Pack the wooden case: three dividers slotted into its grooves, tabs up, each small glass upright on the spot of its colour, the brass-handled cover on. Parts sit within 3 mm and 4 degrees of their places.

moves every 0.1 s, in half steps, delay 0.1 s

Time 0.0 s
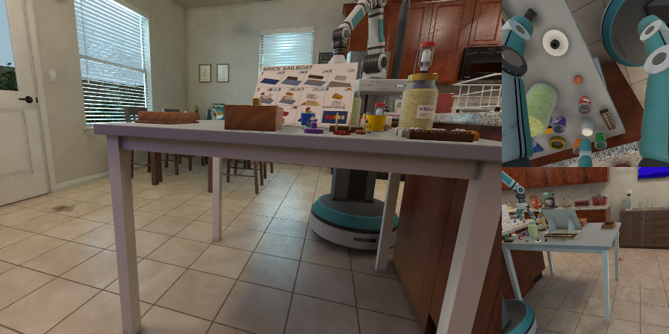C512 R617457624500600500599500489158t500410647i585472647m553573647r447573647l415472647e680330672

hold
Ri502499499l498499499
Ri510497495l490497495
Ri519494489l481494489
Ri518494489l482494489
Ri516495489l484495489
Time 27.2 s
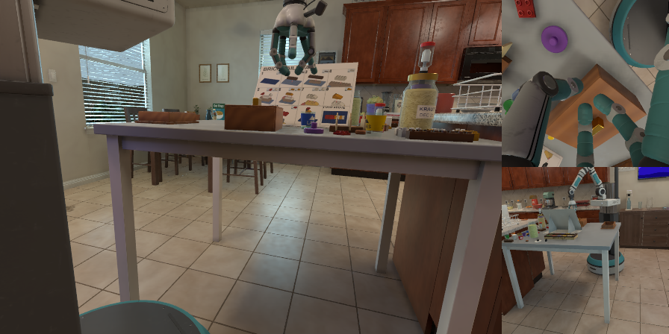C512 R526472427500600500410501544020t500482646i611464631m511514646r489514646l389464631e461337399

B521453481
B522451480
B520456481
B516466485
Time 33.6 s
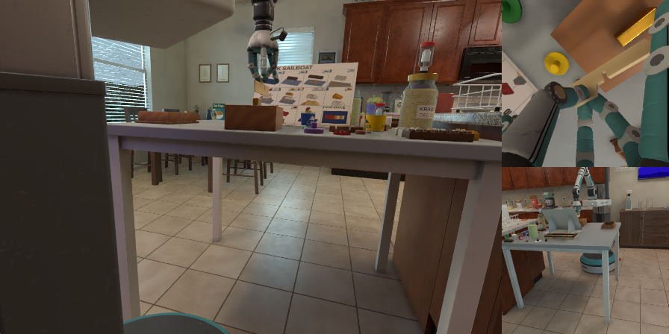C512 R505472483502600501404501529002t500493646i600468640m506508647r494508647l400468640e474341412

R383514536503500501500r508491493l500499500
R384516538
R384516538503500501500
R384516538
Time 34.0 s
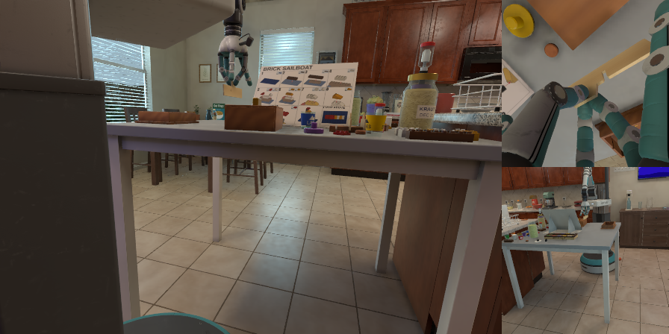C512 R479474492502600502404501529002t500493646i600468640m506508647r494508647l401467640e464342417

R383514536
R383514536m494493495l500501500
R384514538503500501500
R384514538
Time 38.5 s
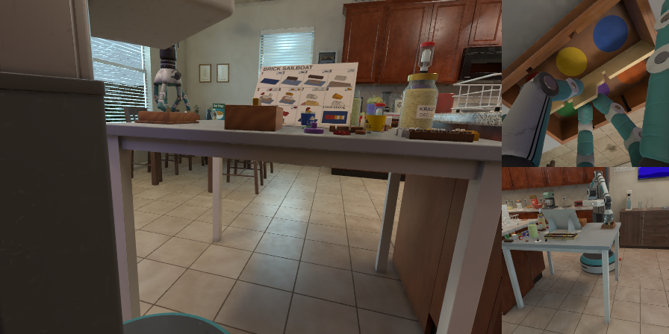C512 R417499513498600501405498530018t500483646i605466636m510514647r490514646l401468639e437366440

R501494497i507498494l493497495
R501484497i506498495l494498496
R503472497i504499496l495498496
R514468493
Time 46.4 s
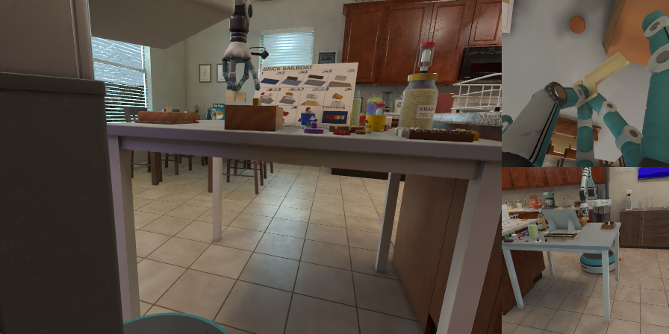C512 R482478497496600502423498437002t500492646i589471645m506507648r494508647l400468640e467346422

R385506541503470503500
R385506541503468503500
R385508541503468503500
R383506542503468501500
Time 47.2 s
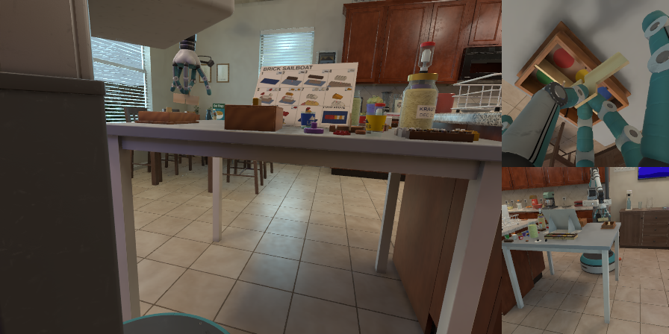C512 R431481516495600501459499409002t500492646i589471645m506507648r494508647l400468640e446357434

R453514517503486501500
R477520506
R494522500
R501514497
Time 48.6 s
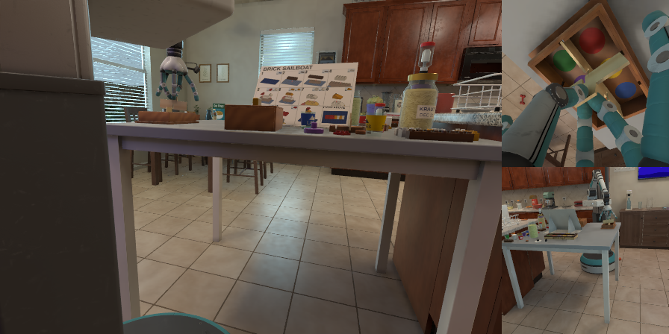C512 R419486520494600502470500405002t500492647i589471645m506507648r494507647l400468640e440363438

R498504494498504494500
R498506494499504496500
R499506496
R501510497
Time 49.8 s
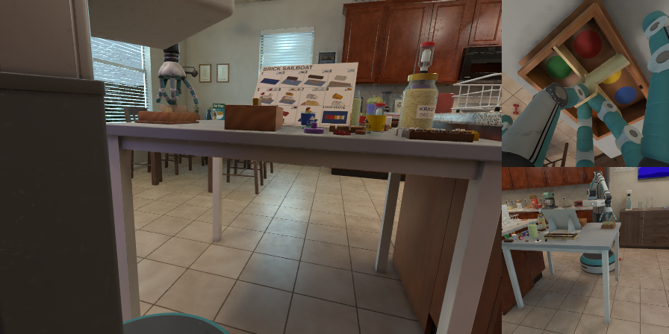C512 R419492520502600499468499405002t500492647i589471645m506507648r494507647l400468640e438367441

R499498498
hold
hold
R499514498
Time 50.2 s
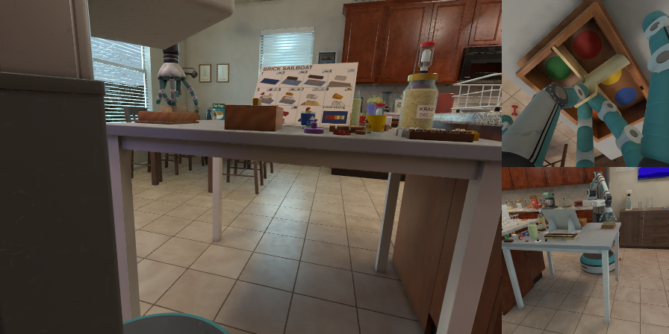C512 R419492520502600499468499405002t500492647i589471645m506507647r494507647l400468640e437368441

R499526498502502499500t500508496m494491494r506494496
R499528498t500503498m498497498r502498498
R501522497t500499500m500501500r500501500
R501510496501500502500r499500500
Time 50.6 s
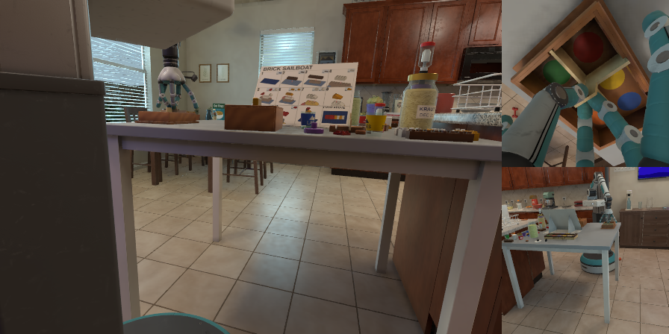C512 R419497520502600499467500406002t500492647i589471645m506507648r494508647l400468640e437370443

R501502496t500499500m501500500r499501500
Rm501501500r499501500
Rt500497500m502503500r498503500
Rt500493499i508497496m505507499r495507500l496499497
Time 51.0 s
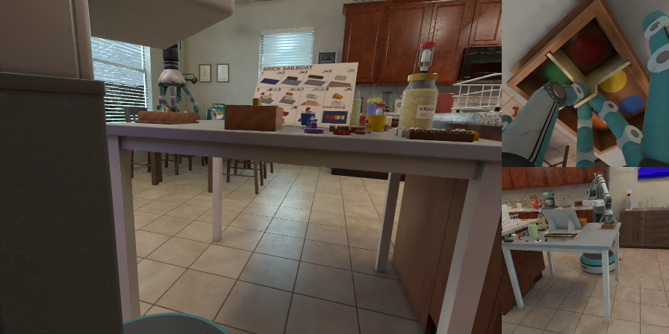C512 R419498520502600499467500406005t500490647i589471645m507508648r493508647l400468640e437371443

Rt500490499i513496493m506510499r493510500l492497493
Rt500493500i513496492m506510499r494510500
Rt500497500i513496491m502505500r498505500l494498495
Ri511496491m500500501r501500500l494498495
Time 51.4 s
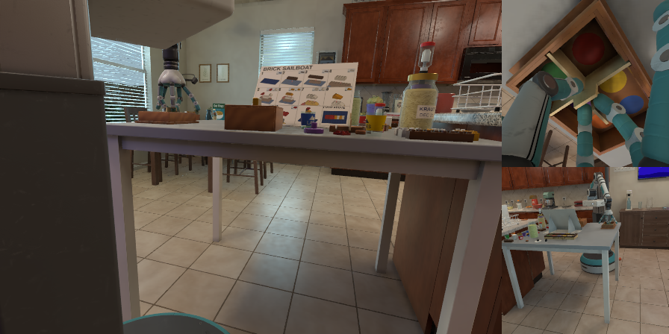C512 R419499520502600499467500406023t500481647i600468639m512516646r488516646l397466638e437371443

Ri509497493r502497501
Ri506498495r502497500l490497491
R499486498m499499500r501498500
R501474497t500501500m499498500l494498494
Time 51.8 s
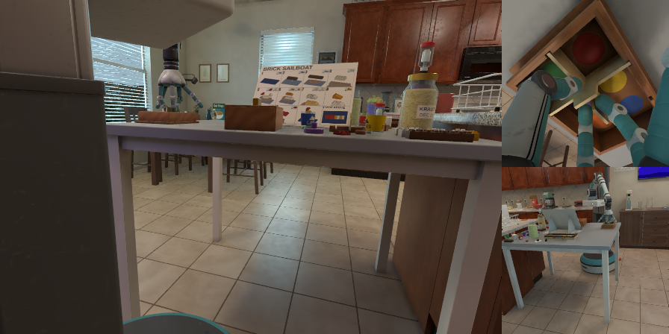C512 R419499520502600499467500406024t500481647i611464630m512516647r488516647l393465635e437371443

R511468494500502500500t500503499m498497499r502498499l497499497
R528472488500508500500t500501500m499499500r501499500l497499497
R557480475500516500500
R589486464500524500500
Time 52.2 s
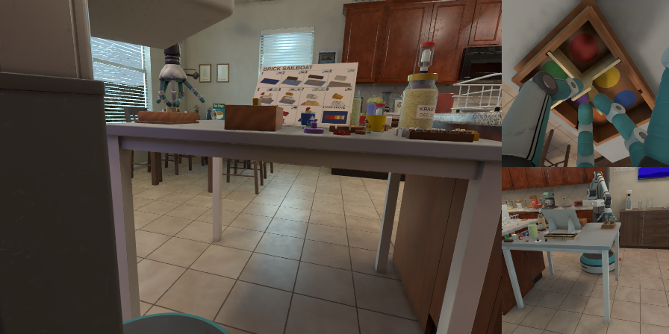C512 R421493519502600499464500407019t500483646i612463630m511514647r490515646l390464632e439367441

R610490456502530499500
R619490453502532499500l497499497
R621490452500532500500
R621490452500532500500
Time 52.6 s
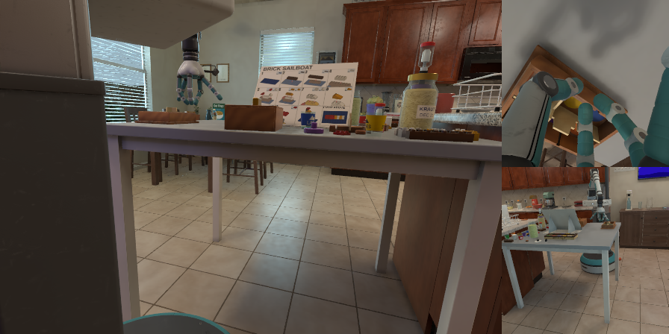C512 R447491509501600500443501418020t500482647i612463630m511514647r490515647l389464631e453357434

R618490451500534500500
R618488451499534498500
R619490453499532498500
R621492452500532500500
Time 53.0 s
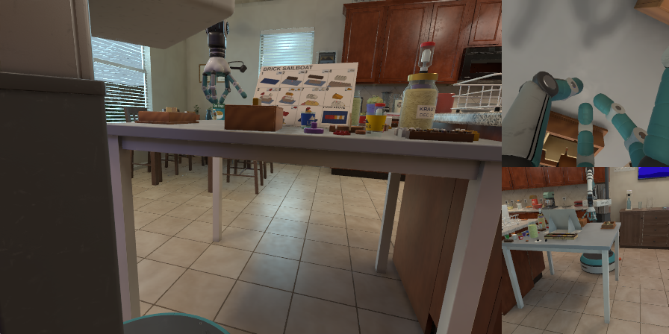C512 R470489500501600500426500433020t500482647i612463630m511514647r490515647l388464630e462353430

R620496450500534500500
R618496451499534498500
R618496451501534497500
R620498450502532499500
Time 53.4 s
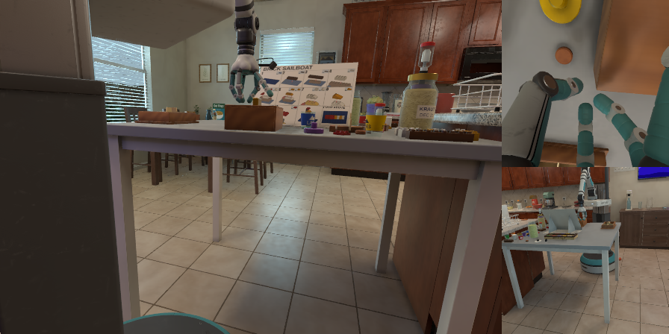C512 R496488490500600500412500453020t500482647i612463630m511514647r490515647l388464630e474350425

R620498450500532500500
R619498453500534500500
R619500453499534498500
R618502451499534498500
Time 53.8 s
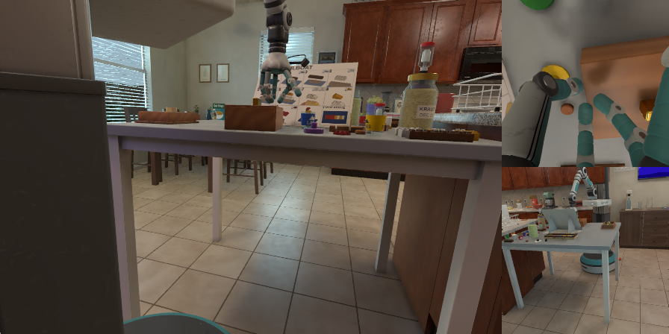C512 R523488480500600501403500477020t500482647i612463630m511514647r490515647l388464630e487351420

R620502450500532500500
R621502452500532500500
R618504451499534498500
R618504451499534498500
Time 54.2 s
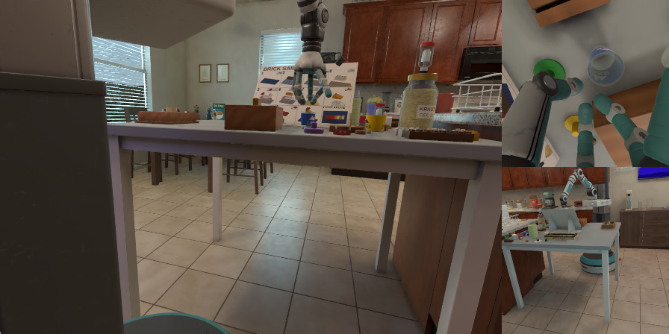C512 R549489470499600500400499502020t500482647i612463630m511514647r490515647l388464630e499356416

R607504455499530498500
R593504462500526500500
R566502472502518499500
R542500481501512497500
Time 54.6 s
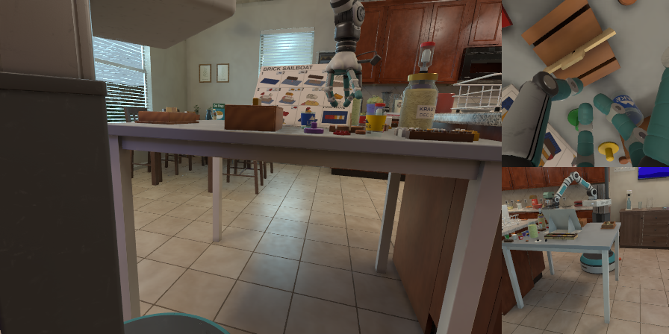C512 R573491461499600500403499525020t500482647i612463630m511514647r490515647l388464630e511363412

R520498491
hold
R499498498
R499498498500500500500
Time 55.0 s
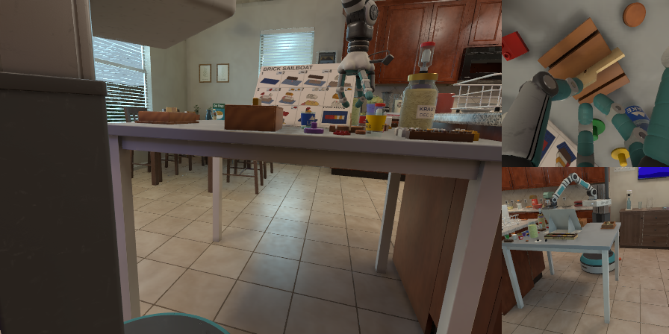C512 R579491458500600500405500530020t500482647i612463630m511514647r490515647l388464630e514365411

R499498498
hold
R497508499
R497520499t500501500m499498500r501499500l499500499
R499526496t500504500m497496500r503496500
R499526496t500505500m496495500
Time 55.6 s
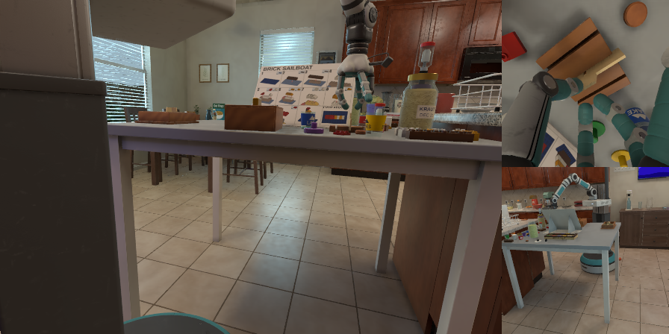C512 R579493459500600500405500530020t500482647i612463630m510514647r490515647l388464630e514366412

R499522496t500505500m496495499r503495500
R499516498t500505500m496495499r503495500
R499508498t500505500m496495500r503495500
Rt500505500m496495500r504495499
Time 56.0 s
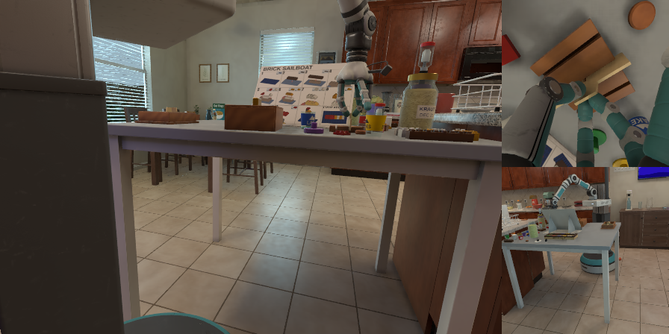C512 R579498458500600500405500530008t500488647i612463630m507509647r492510647l389464631e516369413

Rm496495502r506494501
R499498498t500504497m497496496r504496497
Rt500507495i495502504m494493493r506493494l501500501
Rt500511492i494502505m492491489r508491490l504501504
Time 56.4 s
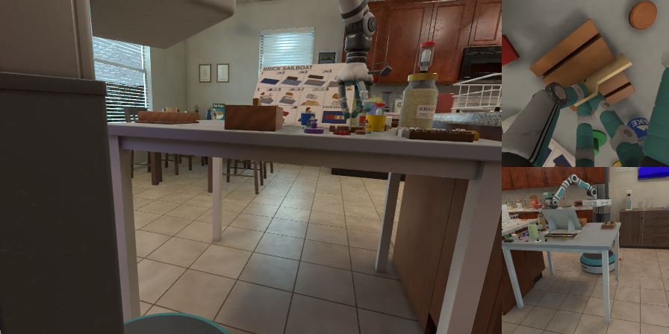C512 R579498458500600500405500530003t500490648i612463630m506507651r493507651l389464631e516369413

Ri494502505m493492492l507502505
R499486498t500511494i494502505m492491493r508490492l507502506
R497470499t500510495i494502505l506502505
R486456503500504500500i494502504l506502504
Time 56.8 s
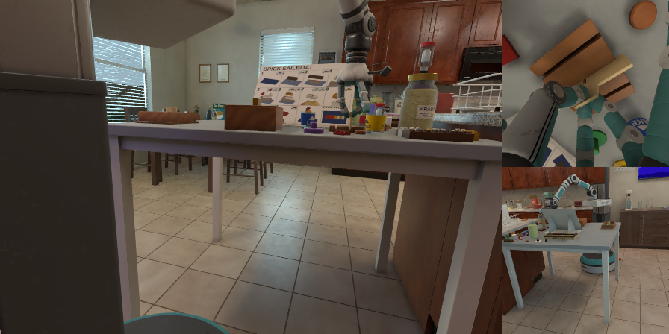C512 R579497459500600500405500530002t500492645i605466636m506507647r494507648l396466637e515368412

R469446509500510500500i494502504
R439444520500518500500i494502504l502501501
R411446530500526500500i493502504
R395452540499532503500i493502504
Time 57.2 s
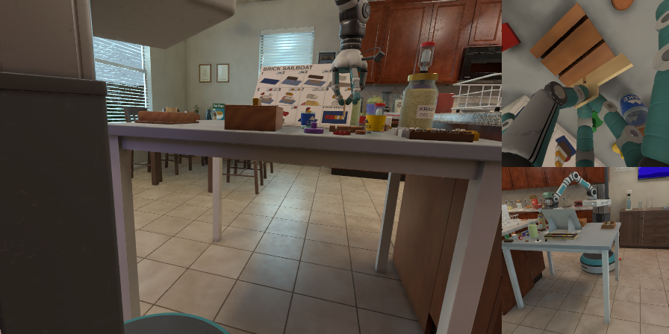C512 R569486462500600501408500540002t500493646i598468641m506508648r494507648l405469643e506357412

R388462543499534503500
R386474543501536502500i495502503m493491494r509489492
R383482542501536502500
R383490540501534504500
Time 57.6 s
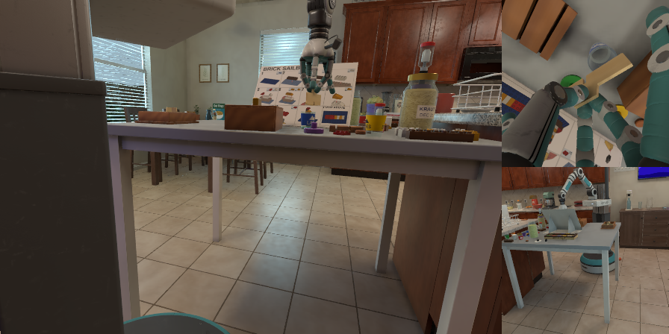C512 R548479471500600500420500560002t500493646i592470644m506508648r494508648l405469643e495351413

R383494540501534504500
R381496536499534504500
R381496535499534504500
R379498531501532502500
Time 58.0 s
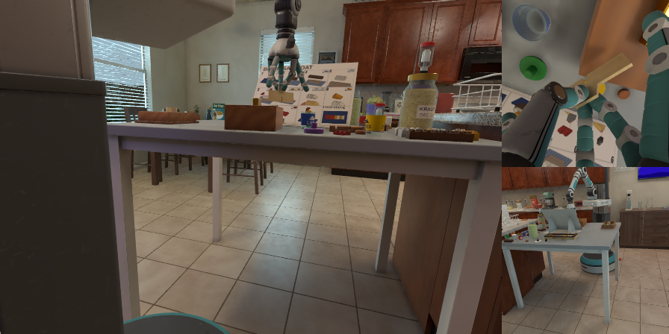C512 R522478480499600500438499578002t500493646i590471645m506508648r494508648l405469643e483346415

R379498531501532502500
R378500527501532504500
R377502525499532504500
R380502526499532504500
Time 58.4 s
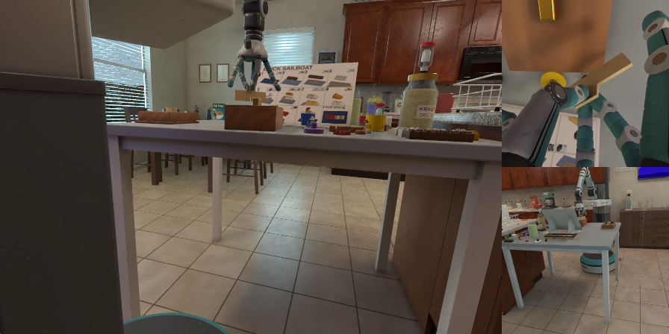C512 R495478487498600501459498591002t500493646i590471645m506508648r494508648l405469643e472344417

R380502526501532504500
R378504527501532504500t500510494m493492495l496498497
R378506527499532504500
R378508527499532504500
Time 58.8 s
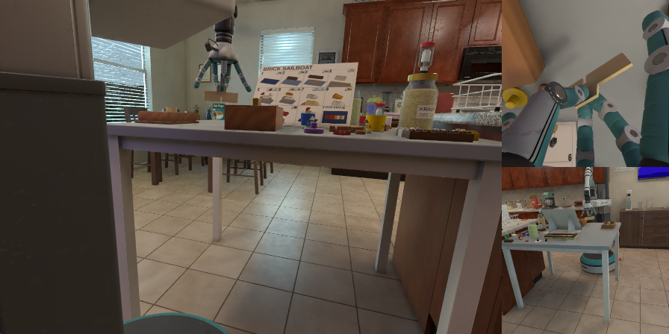C512 R465480494496600501485498599002t500493646i590471645m506508648r494508648l405469643e459345422

R378508527499532503500
R378504527499530503500
R380502526499530503500
R385500524501530504500
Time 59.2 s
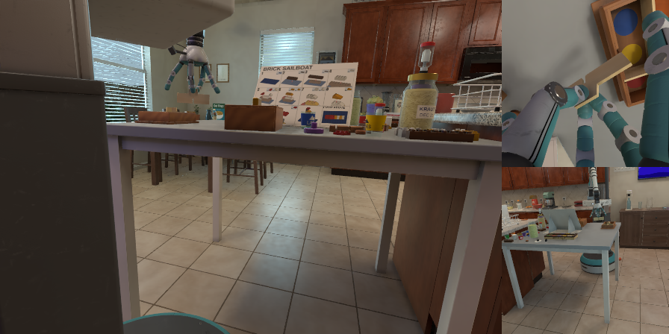C512 R441481500495600501506499600002t500493646i590471645m506508648r494508648l405469643e451348425

R392502524501528504500r510488491
R415506518499524503500
R443512512499516503500
R472518506501508502500
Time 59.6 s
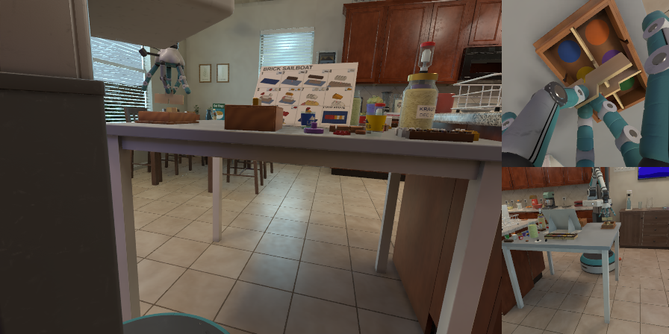C512 R418482505494600502526500596002t500493646i590471645m506508648r494508648l405469643e441353429

R492522501
R501516497
R501504497
hold
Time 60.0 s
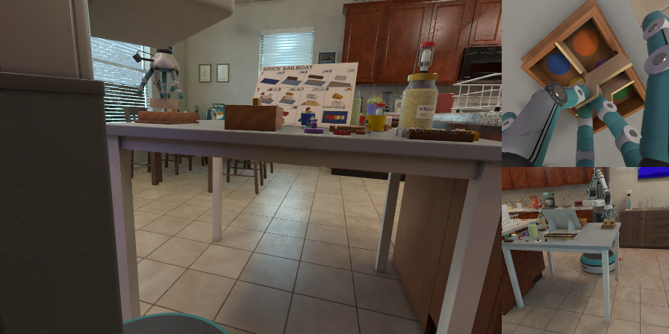C512 R415487506494600502530500595002t500493646i590471645m506508648r494508648l405469643e438355431

Rm494493495
hold
R501502497504500501500
R502506495511500500500
R502506493510500498500
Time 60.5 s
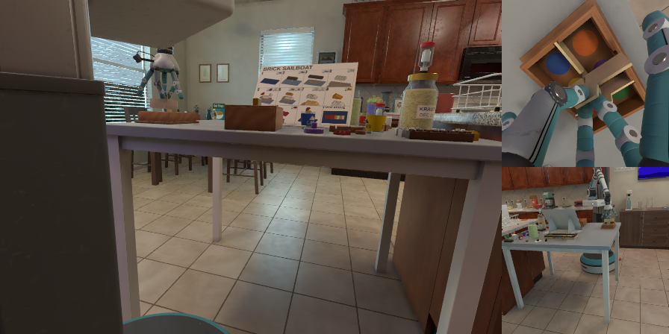C512 R415487506494600503530499595002t500493646i590471645m506508648r494508648l405469643e438355431

R502506495
R501510497
R502514499
R502510499t500511493
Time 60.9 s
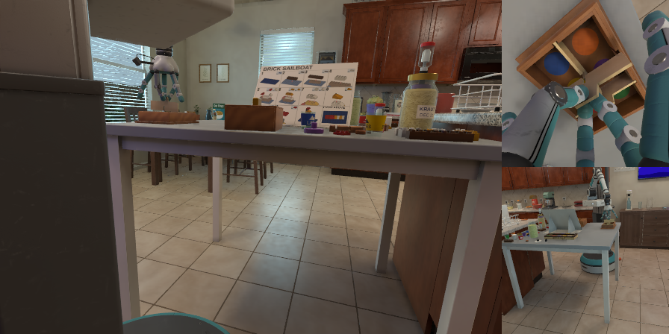C512 R415489506494600508530494595002t500493646i590471645m506508648r494508648l405469643e438355431

R503504497
R501502496499500496500
R497504497497500491500
R496508499497500491500
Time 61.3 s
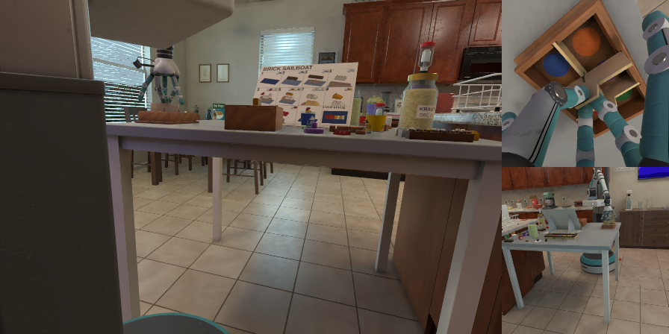C512 R415491506495600507530495595002t500493645i590471645m506508648r494508648l405469643e438356431

R496508499r510487490
R499504498501500497500
hold
hold
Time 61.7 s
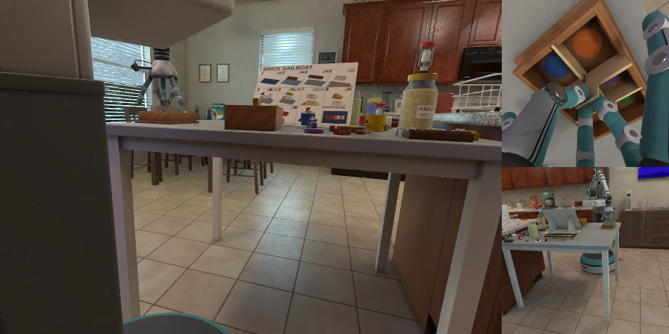C512 R415493506500600506529494595002t500493645i590471645m506508648r494508648l405469643e436358433

R501506497498502501500
R501516497496500499500
R500522500496500499500
R499522498t500508495m495495496r508490493l496499498
